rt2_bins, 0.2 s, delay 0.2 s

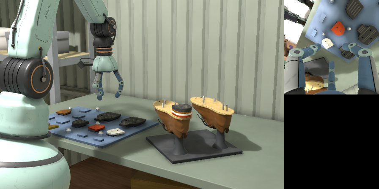R 358 46 941, 1 -1 -100, 99 12 1, 63, tips 0 -40 146, 35 20 146, -34 20 147. Base. Camera -780 -982 1295, 78 59 -23, 60 -80 -1

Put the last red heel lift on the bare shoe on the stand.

0 128 140 108 128 128 130 141 128 128 128 128 128 128 128 128 128 128 128 128
